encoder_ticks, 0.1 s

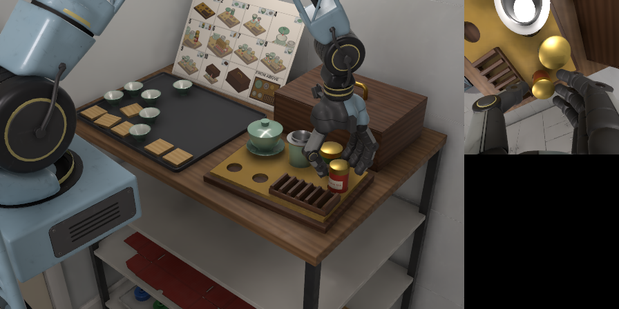R joints -3 45 -16 111 28 24 -10, 684 -112 94, 7 -2 -100, 91 -40 8, 51, tips 0 -38 176, 30 36 178, 0 37 178, -30 36 178. Torso joints 634. Base. Camera -198 -745 838, 56 62 -56, 73 -68 -3
2018,2556,1866,3311,2363,2315,1936,51,0,-38,176,30,36,178,0,37,178,-30,36,178,634,0,0,2048

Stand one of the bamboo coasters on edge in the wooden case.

2008,2538,1855,3312,2354,2333,1945,52,0,-39,176,30,36,178,0,36,178,-30,36,178,634,0,0,2048
